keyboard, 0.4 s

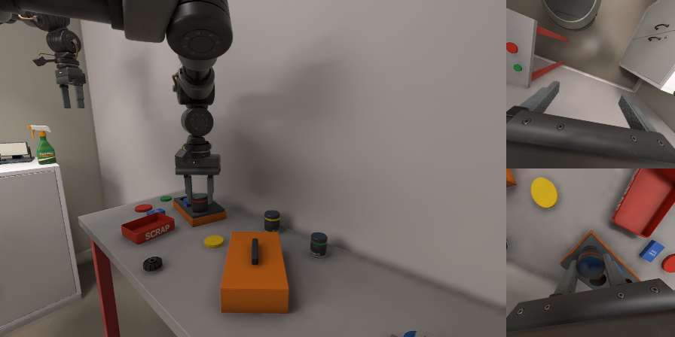R -143 227 624, 0 100 0, -100 0 -3, 44. L -651 -27 903, 0 100 0, -82 0 57, 110. Base. Camera 289, 0 22 98, 100 -1 0

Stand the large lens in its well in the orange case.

R> f10 x6
